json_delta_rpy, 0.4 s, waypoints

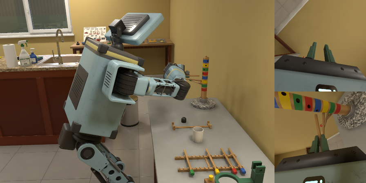R 665 138 225, 86 30 -41, -27 -43 -86, 9. L 364 782 265, 92 5 -38, 33 38 86, 27. Base. Camera -313 -1271 732, 36 87 -34, 92 -39 -3

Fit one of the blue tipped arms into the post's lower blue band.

{"right": {"position": {"x": 8.4, "y": -7.2, "z": -6.7}, "rotation": {"roll": 0.1, "pitch": 0.5, "yaw": 0.5}, "grip": 0.00}, "left": {"position": {"x": 0.0, "y": 0.0, "z": 0.1}}, "base": {"forward": 0.0, "left": 0.2, "turn_left": 0.0}}
